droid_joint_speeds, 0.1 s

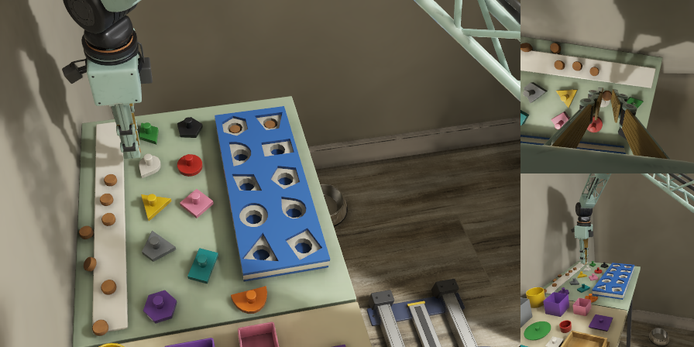R joints 40 55 76 3 46 -42, 772 -608 852, 6 -1 -100, -1 -100 1, 23. Torso joints 92. Camera 639 133 1644, -11 -61 -79, -98 19 0

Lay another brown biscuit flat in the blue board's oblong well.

[0.14, -0.28, 0.59, 0.02, -0.31, -0.16, 0.88, 0.000]
